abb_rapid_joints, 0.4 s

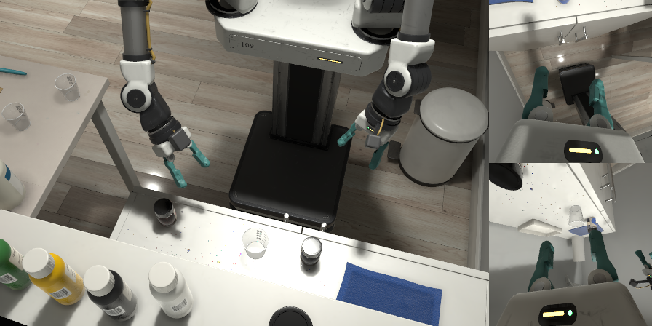R joints 36 39 29 113 55 31 48, 504 -137 160, 36 60 -72, -91 40 -13, 55. L joints 15 7 2 139 41 26 108, 381 190 184, 28 -24 -93, -42 -90 11, 64. Torso joints 692. Camera 951 138 1029, -49 -17 -86, -28 96 -3
T_ROB_R: MoveAbsJ [36.4,38.6,28.8,112.6,55.0,30.5,47.6], vmax, fine, tool0;
T_ROB_R: g_MoveTo 55.0;
T_ROB_L: MoveAbsJ [14.8,7.4,2.3,138.6,40.8,26.5,107.7], vmax, fine, tool0;
T_ROB_L: g_MoveTo 64.0;
Set_torso [691.7];

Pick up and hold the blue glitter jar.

T_ROB_R: MoveAbsJ [28.1,32.0,30.0,113.7,46.8,25.4,43.0], vmax, fine, tool0;
T_ROB_L: MoveAbsJ [34.9,25.2,20.5,134.8,49.5,9.4,78.9], vmax, fine, tool0;
